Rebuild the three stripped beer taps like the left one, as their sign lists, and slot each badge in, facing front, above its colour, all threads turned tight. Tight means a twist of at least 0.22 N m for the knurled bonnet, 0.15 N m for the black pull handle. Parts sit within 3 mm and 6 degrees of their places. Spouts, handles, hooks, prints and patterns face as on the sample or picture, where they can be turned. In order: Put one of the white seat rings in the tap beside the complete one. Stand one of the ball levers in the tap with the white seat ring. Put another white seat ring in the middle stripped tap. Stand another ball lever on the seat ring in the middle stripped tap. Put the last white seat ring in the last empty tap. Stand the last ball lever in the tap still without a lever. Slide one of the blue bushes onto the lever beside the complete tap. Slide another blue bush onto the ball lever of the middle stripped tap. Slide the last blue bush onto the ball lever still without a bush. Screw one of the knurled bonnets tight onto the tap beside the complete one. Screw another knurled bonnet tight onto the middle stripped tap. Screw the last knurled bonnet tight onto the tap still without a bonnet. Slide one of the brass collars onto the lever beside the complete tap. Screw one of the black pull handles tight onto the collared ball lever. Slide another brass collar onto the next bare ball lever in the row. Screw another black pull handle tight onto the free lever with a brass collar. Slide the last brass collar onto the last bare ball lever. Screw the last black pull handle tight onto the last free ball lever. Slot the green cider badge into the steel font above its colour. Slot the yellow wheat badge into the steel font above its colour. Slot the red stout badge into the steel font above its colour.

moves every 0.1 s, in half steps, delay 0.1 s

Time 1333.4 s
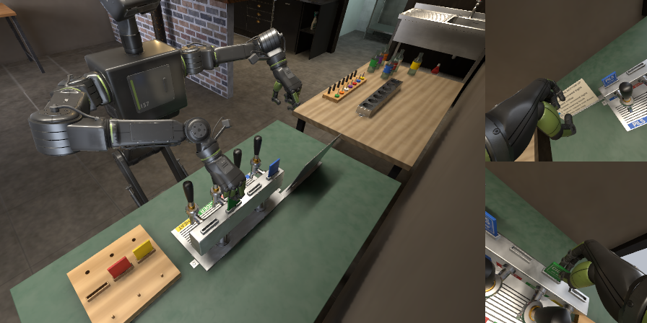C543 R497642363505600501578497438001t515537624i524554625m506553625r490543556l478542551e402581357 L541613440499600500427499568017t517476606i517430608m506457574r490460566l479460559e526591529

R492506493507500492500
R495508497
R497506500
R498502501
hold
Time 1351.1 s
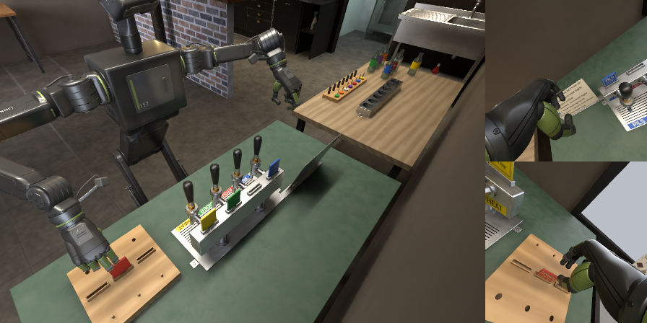C543 R414660323500600500571500430020t515529624i523564625m506564625r490540567l479539560e326597365 L541613440499600500427499568017t517476606i517430608m506457574r490460566l479460559e526591529

R498520504
R496540508
R496548508
R499546506t500505500i500495500m500495500
R500534503
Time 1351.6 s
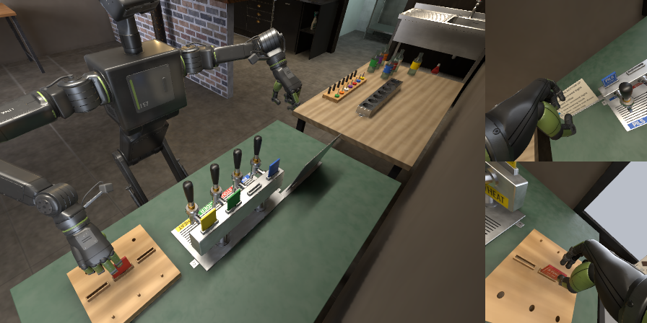C543 R414669324500600500571500430020t515529624i523564625m506564625r490540567l479539560e327598364 L541613440499600500427499568017t517476606i517430608m506457574r490460566l479460559e526591529

R498522504i500494500m500495500
R500510503t500504500i500494500m500495500
R498502501i500494500m500495500
Rt500504500i500494500m500495500
Rt500504500i500495500m500495500
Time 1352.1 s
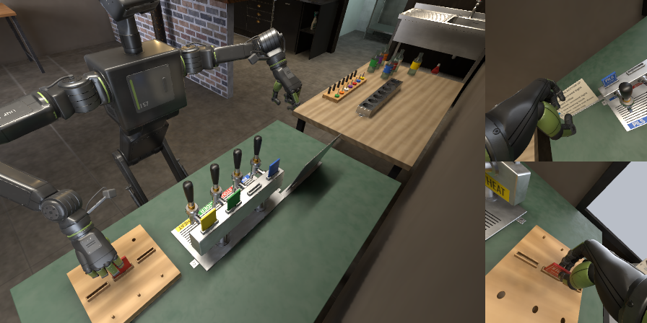C543 R414674324500600500571500430005t515536624i524555626m506556626r490540567l479539560e328598363 L541613440499600500427499568017t517476606i517430608m506457574r490460566l479460559e526591529

Rt500503499i500498499m500499499r500500499l500500499
Rt501509497i499496498m500497498r500500497l500500498
Rt501514494i498494496m499495496l501500497
Rt502516494r500500497
Rt502516494i498492496m499493497r500500497l501501497
